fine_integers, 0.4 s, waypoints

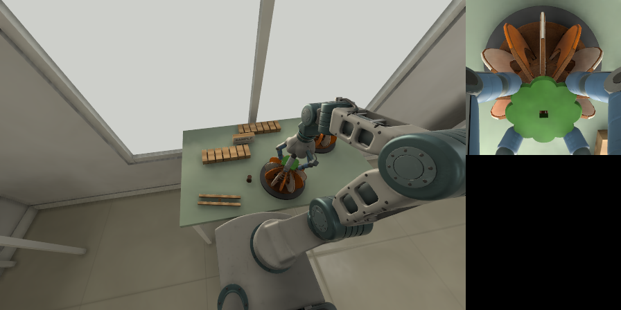R 348 -174 158, 1 1 -100, 73 69 1, 70, tips 0 -44 157, 44 0 157, 0 46 157, -45 0 157. Base. Camera 13 149 724, 59 -11 -80, -18 -98 0
34768,-17381,15763,12403,28813,169,7006,0,-4352,15694,4434,0,15711,0,4554,15742,-4516,0,15747,0,0,0

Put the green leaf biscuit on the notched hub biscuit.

34771,-17413,13161,12465,28772,243,5507,0,-3326,15410,2941,0,15292,0,2884,15291,-2858,0,15304,2,-1,-1
